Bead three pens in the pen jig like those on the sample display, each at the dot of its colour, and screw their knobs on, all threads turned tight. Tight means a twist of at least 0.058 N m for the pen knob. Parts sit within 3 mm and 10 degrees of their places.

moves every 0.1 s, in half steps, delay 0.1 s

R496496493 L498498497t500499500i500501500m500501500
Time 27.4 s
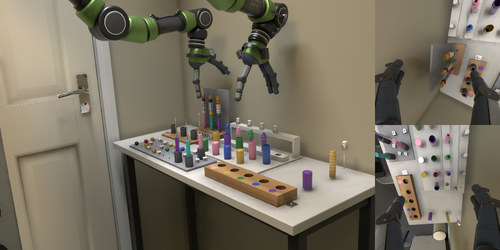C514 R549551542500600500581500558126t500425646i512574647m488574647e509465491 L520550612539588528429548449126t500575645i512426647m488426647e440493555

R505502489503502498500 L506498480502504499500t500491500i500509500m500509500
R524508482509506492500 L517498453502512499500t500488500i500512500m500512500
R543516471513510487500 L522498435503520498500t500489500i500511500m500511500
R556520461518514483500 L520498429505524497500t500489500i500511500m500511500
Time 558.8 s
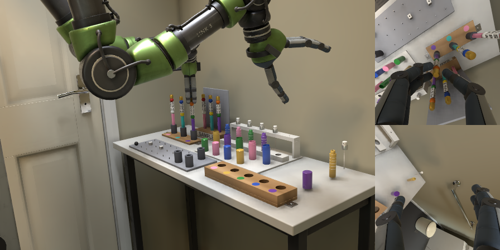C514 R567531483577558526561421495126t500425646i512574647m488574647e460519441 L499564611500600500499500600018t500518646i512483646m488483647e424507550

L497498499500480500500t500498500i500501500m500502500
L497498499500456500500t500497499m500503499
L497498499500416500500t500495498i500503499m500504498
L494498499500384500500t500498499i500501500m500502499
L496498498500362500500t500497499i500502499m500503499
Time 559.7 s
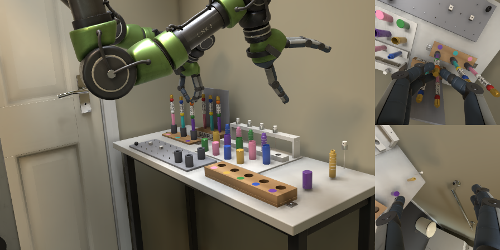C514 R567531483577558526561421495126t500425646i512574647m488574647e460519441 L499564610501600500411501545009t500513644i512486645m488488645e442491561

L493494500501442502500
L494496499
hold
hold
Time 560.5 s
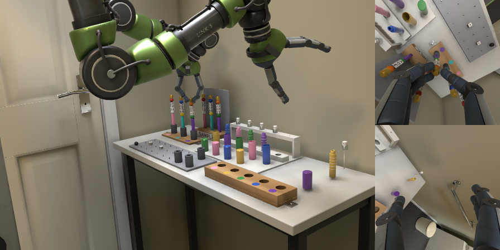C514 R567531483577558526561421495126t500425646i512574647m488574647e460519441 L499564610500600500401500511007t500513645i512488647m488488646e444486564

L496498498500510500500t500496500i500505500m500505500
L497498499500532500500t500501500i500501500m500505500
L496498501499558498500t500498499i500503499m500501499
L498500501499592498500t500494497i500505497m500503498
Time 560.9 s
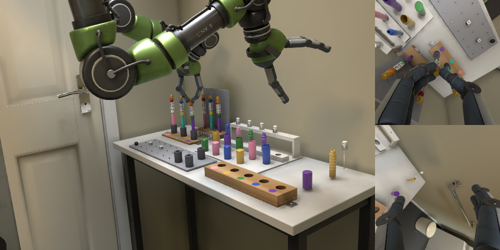C514 R567531483577558526561421495126t500425646i512574647m488574647e460519441 L499564610500600500402500521005t500513646i512490647m488491647e444487563

L499498503500614500500i500504498m500502498
L499498503500628500500
L498498501503634501500t500494497i500505498m500503498
L498498501502636499500t500493497m500504498
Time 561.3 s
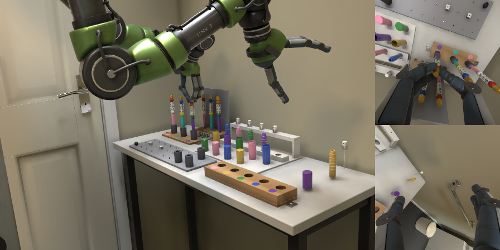C514 R567531483577558526561421495126t500425646i512574647m488574647e460519441 L499564611500600499433501574003t500511645i512491646m488491646e437496557

L497498499502636499500m500505498
L500498500502636499500i500506498
L500498500502636499500
L500498500502636499500
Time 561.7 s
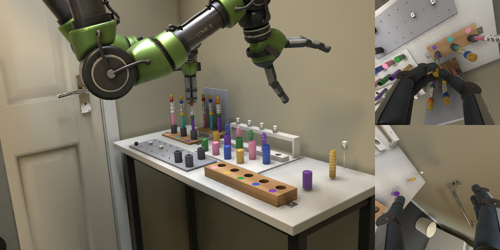C514 R567531483577558526561421495126t500425646i512574647m488574647e460519441 L500564611500600499513501599002t500510644i512491646m488491646e423507550

L500498500503630498500
L498496501503594498500
hold
L498496501
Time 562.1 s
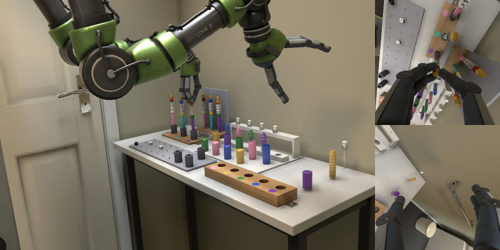C514 R567531483577558526561421495126t500425646i512574647m488574647e460519441 L500564611500600500565500576002t500510644i512491646m488491646e416510549

hold
hold
hold
L497498499500482500500t500497499i500503499m500502500
L496498501500458500500t500501500i500501500m500501500
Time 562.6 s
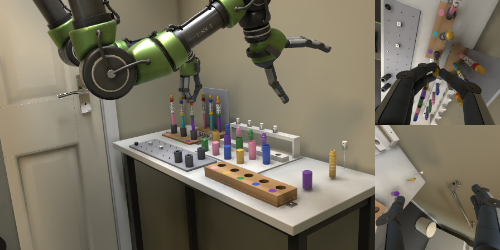C514 R567531483577558526561421495126t500425646i512574647m488574647e460519441 L500564611500600500567500575002t500510644i512491646m488491646e416510549

L494498499500420500500t500502500i500498500m500499500
L494500499500390500500t500503500i500497500m500497500
L496498501500368500500
L497498499502360499500
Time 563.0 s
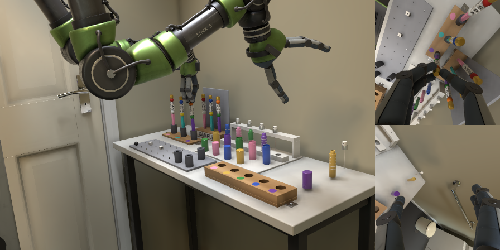C514 R567531483577558526561421495126t500425646i512574647m488574647e460519441 L499564611500600499528501596007t500513645i512489647m488489646e421508550

L496498501503356501500
L497498499501356502500i500498500m500498500
L496496501501356502500i500498500
L496496498501356502500t500501501m500498500
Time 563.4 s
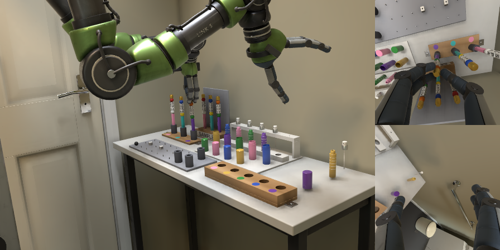C514 R567531483577558526561421495126t500425646i512574647m488574647e460519441 L499564611501600499451501587010t500514645i512487647m488487646e433500555

L493496497501356502500
L493496497501364502500
L493494497499400503500
L494496499
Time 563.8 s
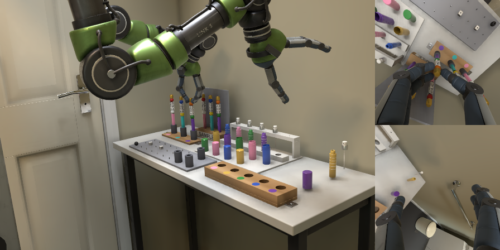C514 R567531483577558526561421495126t500425646i512574647m488574647e460519441 L499564610501600500404500526012t500515646i512486647m488486646e443488563

hold
hold
hold
hold
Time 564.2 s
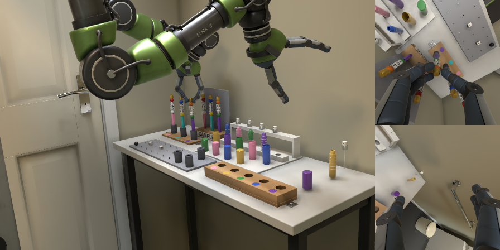C514 R567531483577558526561421495126t500425646i512574647m488574647e460519441 L498564610499600500401500511012t500515646i512486647m488486646e445486565

Lt500495500i500505500m500504500
L496498498502504499500
L496498498502506499500t500494500i500505500m500504500
L496498498500510500500t500499499i500501499m500505500
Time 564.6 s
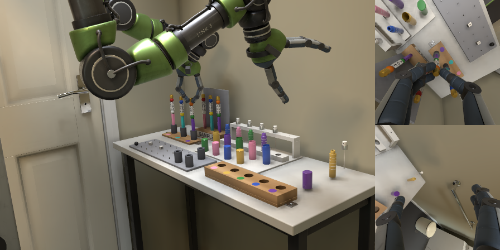C514 R567531483577558526561421495126t500425646i512574647m488574647e460519441 L498564610500600500401500512006t500512646i512489647m488489646e444486564

L497496499500532500500i500500499
L497498499500558500500m500505500
L500498500499592498500i500501500m500501500
L501498502499614498500t500495499i500504499m500502499
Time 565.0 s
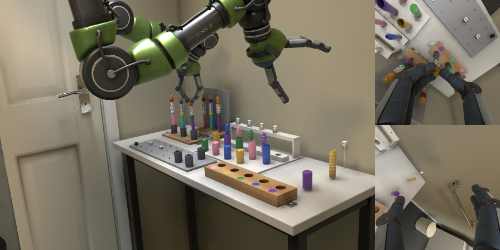C514 R567531483577558526561421495126t500425646i512574647m488574647e460519441 L499564611500600500408500538005t500513645i512488647m488492647e441491561

L500498500500628500500t500492497i500506498m500504498
L498498501503634501500t500491496i500507497m500506497
L498498501503636501500t500492497i500507497
L498498501502636499500i500507497
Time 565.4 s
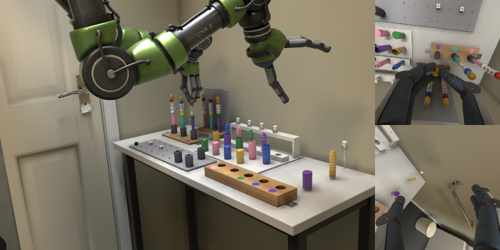C514 R567531483577558526561421495126t500425646i512574647m488574647e460519441 L499564611500600499457501590001t500510644i512490646m488493646e431502553

L500498500502636499500
L500498500502636499500
L500498500502636499500
L500498500501630497500
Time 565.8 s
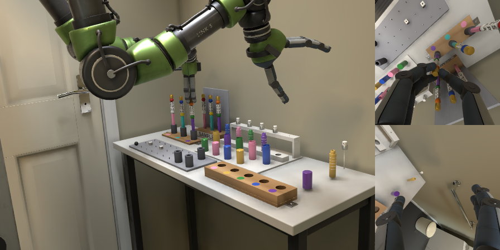C514 R567531483577558526561421495126t500425646i512574647m488574647e460519441 L500564611499600499532501595000t500509645i512490646m488494646e420509549

L501496502502594496500
hold
L498498501t500495498m500502499
Lt500496498i500506498
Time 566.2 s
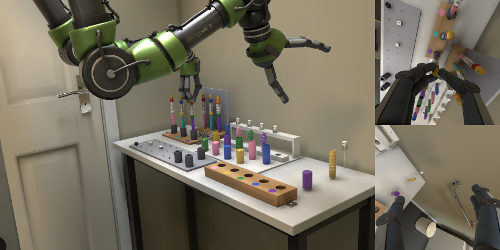C514 R567531483577558526561421495126t500425646i512574647m488574647e460519441 L500564611500600500566500575000t500509645i512490646m488494646e417510549

L497498499500502500500m500501499
hold
L497498499i500505498m500501500
hold
L497498499500490500500t500498499i500503499m500501500
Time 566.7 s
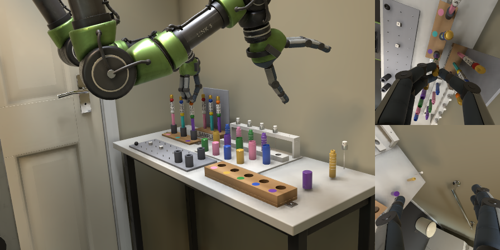C514 R567531483577558526561421495126t500425646i512574647m488574647e460519441 L500564611500600500567500574001t500510645i512490646m488493646e416511549

L496498498500470500500t500501500i500501500m500500499
L496500498500440500500t500502500i500499500m500499500
L496500498500404500500t500502500i500497500m500497500
L494500499500378500500t500503500i500496500m500496500
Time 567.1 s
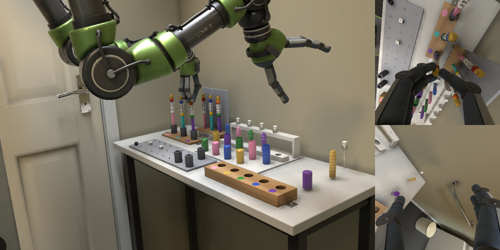C514 R567531483577558526561421495126t500425646i512574647m488574647e460519441 L499564611500600500552500586004t500512645i512489647m488493646e418510549

L496498501500362500500t500502500i500497500
L497496502501356502500i500498500
L498496501501356502500t500501500m500497500
L497496499501356502500m500497501
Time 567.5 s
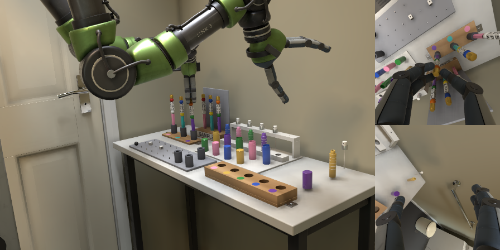C514 R567531483577558526561421495126t500425646i512574647m488574647e460519441 L499564611500600499479501598009t500514645i512485647m488489646e429504552

L494496499501356502500
L493496497501356502500t500501501m500498501
L493496497501356502500
L493496497501380502500
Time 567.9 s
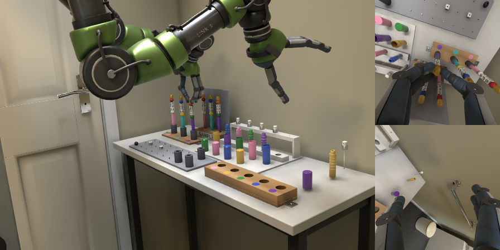C514 R567531483577558526561421495126t500425646i512574647m488574647e460519441 L499564611501600500415501552012t500515645i512485647m488486647e440492560

L494496499499424503500
L494496499
hold
L496496498500498500500
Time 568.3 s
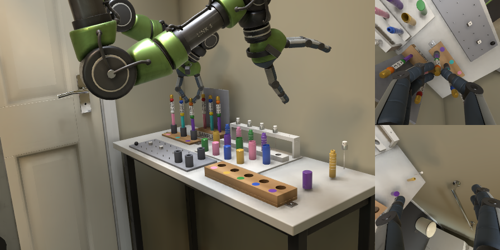C514 R567531483577558526561421495126t500425646i512574647m488574647e460519441 L498564610500600500401500512013t500515646i512485647m488486647e444486564

hold
hold
Lt500495500i500504500m500504500
L496500498500504500500t500494500i500505500m500505500
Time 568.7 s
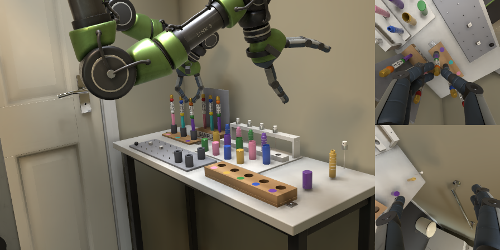C514 R567531483577558526561421495126t500425646i512574647m488574647e460519441 L498564610500600500401500511011t500515646i512486647m488486647e444486564

L496498498500506500500t500494500i500505500m500505500
L496498498500510500500i500502500m500505500
L497498499502532499500t500500499i500500499m500506500
L498500501499558498500t500496498i500503499m500502499
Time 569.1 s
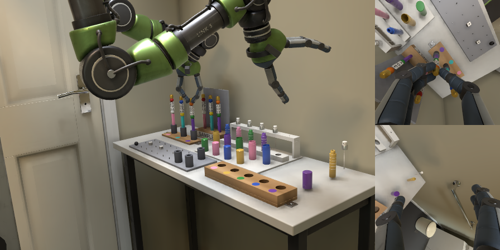C514 R567531483577558526561421495126t500425646i512574647m488574647e460519441 L498564610500600500401500517004t500511646i512488647m488491647e444487563

L498500501499592498500t500492497i500506498m500503498
L501498502500614500500t500491497i500507498
L501498502502628499500m500504498
L498498501503634501500t500492497i500507498m500505498
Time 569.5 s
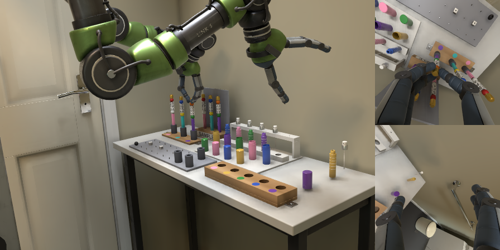C514 R567531483577558526561421495126t500425646i512574647m488574647e460519441 L499564611500600499426501568002t500509646i512488647m488491647e437497557

L498498501502636499500t500492496i500508497m500506497
L498498501503636501500i500509497
L500498500502636499500
L500498500502636499500
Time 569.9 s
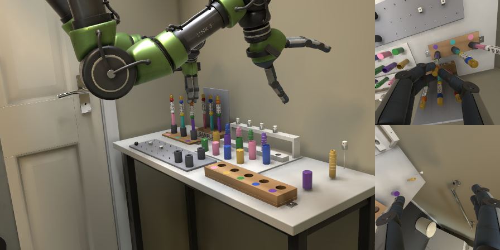C514 R567531483577558526561421495126t500425646i512574647m488574647e460519441 L499564611500600499494501600001t500509645i512489647m488492646e425506551

L500498500502636499500
L500498500503630498500
L498498501503594498500i500509496m500502499
hold
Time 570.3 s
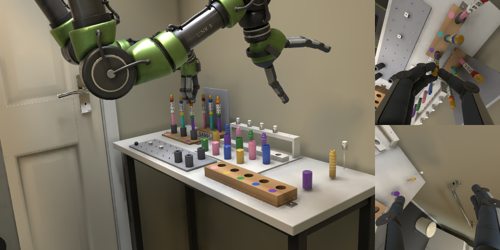C514 R567531483577558526561421495126t500425646i512574647m488574647e460519441 L500564611499600500561501579000t500508645i512488647m488494645e417510549

L498498501
hold
L499498498499502498500
hold
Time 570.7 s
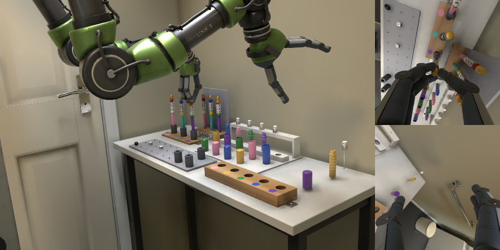C514 R567531483577558526561421495126t500425646i512574647m488574647e460519441 L500564611500600500567500574000t500508645i512489647m488494645e416511549

L497498499
hold
L497498499500490500500t500496499i500505499m500501500
L496498501500470500500t500499500i500501500m500500501
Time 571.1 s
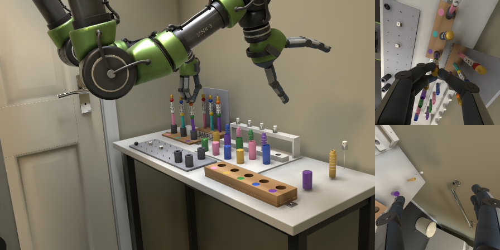C514 R567531483577558526561421495126t500425646i512574647m488574647e460519441 L500564611500600500567500574000t500508645i512488647m488494645e416511549

L494498499500440500500t500502500i500499500m500498500
L494498499500404500500t500503500i500497500m500497500
L494498499500378500500t500504499i500496499m500496499
L496498501501362502500
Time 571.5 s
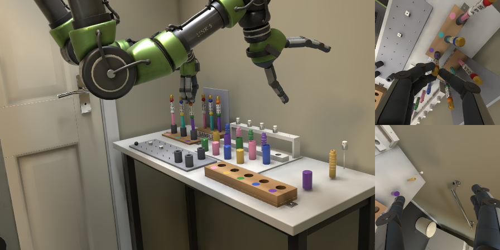C514 R567531483577558526561421495126t500425646i512574647m488574647e460519441 L499564611500600499529501596006t500512645i512486647m488491645e420509549

L497496502501356502500
L497496499501356502500t500502500i500501500m500498500
L497496499501356502500m500497501
L494498499501356502500t500502501
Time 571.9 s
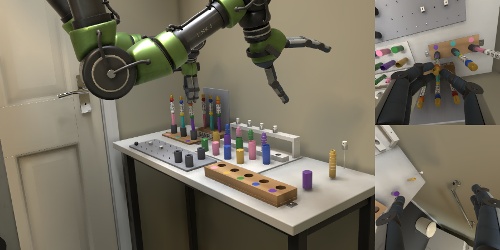C514 R567531483577558526561421495126t500425646i512574647m488574647e460519441 L499564611501600499451501587011t500514645i512485646m488488645e432501554

L494496499501356502500
L494496499501356502500m500498501
L494496499501380502500
L493496497499424503500
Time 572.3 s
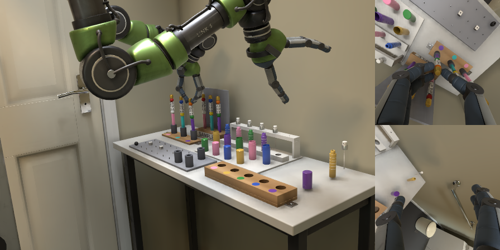C514 R567531483577558526561421495126t500425646i512574647m488574647e460519441 L499564611501600500406501534013t500516646i512486646m488486646e440492560

hold
L496496498500490500500
hold
hold
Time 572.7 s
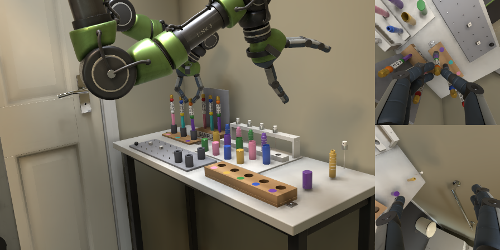C514 R567531483577558526561421495126t500425646i512574647m488574647e460519441 L498564610500600500401500511013t500516646i512486646m488486646e444486564

L496498498500502500500t500496500i500504500m500504500
L495498496500504500500t500495500m500505500
L495498496500506500500t500495500i500505500
L496498498500510500500t500499500i500501500m500505500
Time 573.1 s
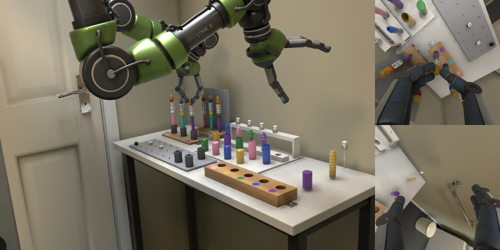C514 R567531483577558526561421495126t500425646i512574647m488574647e460519441 L498564610500600500401500513007t500512646i512488647m488490647e444487564

L497498499500532500500i500500499m500505500
L501498502499558498500m500505500
L502500503499590498500t500496499i500503499m500501499
L502500503500614500500t500493498i500506499m500502499
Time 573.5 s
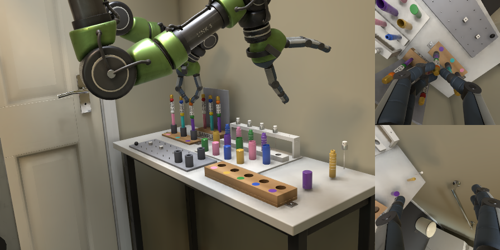C514 R567531483577558526561421495126t500425646i512574647m488574647e460519441 L499564611500600499408501538005t500512646i512487646m488494647e441491561

L501498502502628499500t500495498i500505499m500500499
L500498500503634501500t500496498i500505499m500502499
L498498501502636499500t500496498i500505498
L500498500502636499500t500495498i500506498m500503499
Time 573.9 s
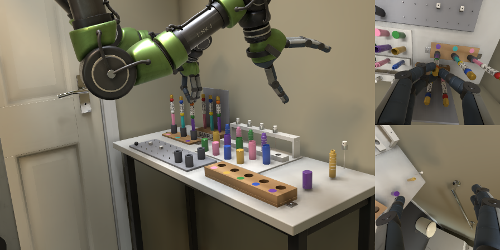C514 R567531483577558526561421495126t500425646i512574647m488574647e460519441 L499564611500600499448501586002t500510645i512489647m488494646e434499555

L500498500502636499500t500494497i500507497
L499498498502636499500t500493497m500503498
L501498497502636499500i500508497
L501498497502630499500m500502499
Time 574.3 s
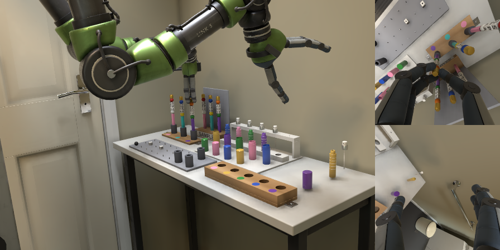C514 R567531483577558526561421495126t500425646i512574647m488574647e460519441 L500564611499600499531501595000t500509645i512489647m488496645e420509549

L502498499502594496500m500501500
hold
L498498501501520497500
hold
